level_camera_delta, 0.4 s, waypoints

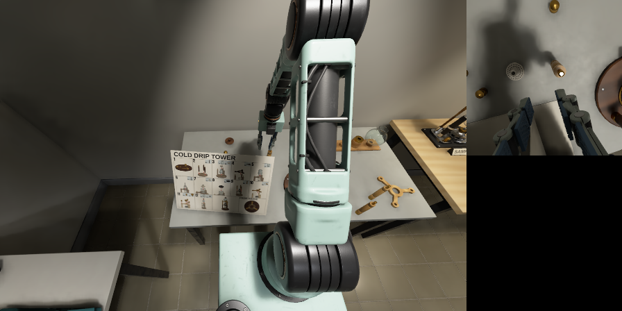R 150 664 527, 1 100 0, 100 -1 -9, 36. Base. Camera 1575, 0 82 58, 100 0 0

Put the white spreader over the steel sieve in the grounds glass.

R435618538501506500500 B500500500
